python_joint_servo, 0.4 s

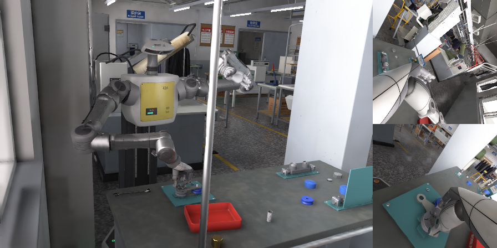R joints 48 51 -56 112 87 -61 -34, 551 -120 49, 0 -1 -100, -6 100 -1, 0, tips 18 39 123, 19 62 123, 7 47 70, -11 45 62. L joints 48 86 2 139 -113 79 -23, 503 232 523, 70 -70 -15, -64 -70 31, 104, tips 9 10 133, 25 -112 135, 7 -113 135, -11 -113 131. Torso joints 774. Camera 1575 -855 678, -78 57 -25, 58 81 4
right.servo_j([0.833, 0.892, -0.974, 1.953, 1.519, -1.071, -0.599])
right.gripper.move(0.000)
right.move_thumb(0.018, 0.039, 0.123)
right.move_index(0.019, 0.062, 0.123)
right.move_middle(0.007, 0.047, 0.070)
right.move_ring(-0.011, 0.045, 0.062)
left.servo_j([0.833, 1.505, 0.033, 2.425, -1.974, 1.373, -0.404])
left.gripper.move(0.104)
left.move_thumb(0.009, 0.010, 0.133)
left.move_index(0.025, -0.112, 0.135)
left.move_middle(0.007, -0.113, 0.135)
left.move_ring(-0.011, -0.113, 0.131)
torso.move(0.774)

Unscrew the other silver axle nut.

right.servo_j([1.011, 0.723, -1.022, 1.641, 1.863, -1.529, -1.443])
right.move_thumb(0.019, 0.051, 0.118)
right.move_index(0.020, 0.054, 0.120)
right.move_middle(0.007, 0.048, 0.068)
right.move_ring(-0.011, 0.045, 0.061)
left.servo_j([0.832, 1.506, 0.035, 2.424, -1.972, 1.371, -0.405])
